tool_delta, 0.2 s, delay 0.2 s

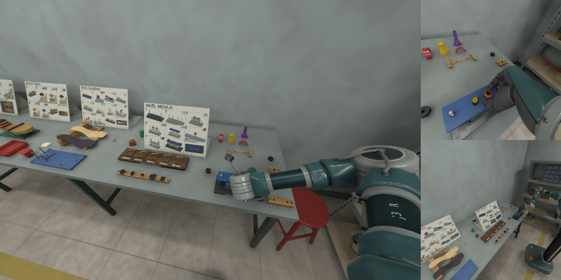R 144 563 379, -20 89 41, 87 -2 48, 16, tips 17 24 124, 15 66 126, 7 45 63, -10 43 56, -22 41 51. Base. Camera 667, 0 66 75, 100 0 0

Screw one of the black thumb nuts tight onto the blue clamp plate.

R531495467506495488509t500495500i500507500m500499509r500498508l500498505 B500500500
